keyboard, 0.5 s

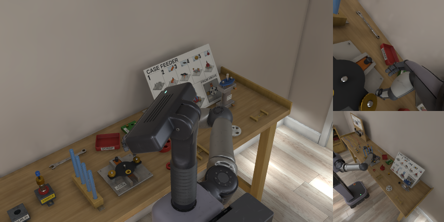R -183 1022 1087, 0 100 0, -63 0 78, 46, tips 12 10 105, 20 69 105, 5 69 106, -8 34 55. Base. Camera 1079, -2 60 80, 100 3 0

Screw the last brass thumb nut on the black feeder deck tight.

> d7 s9 z2 thumb 1 -2 0
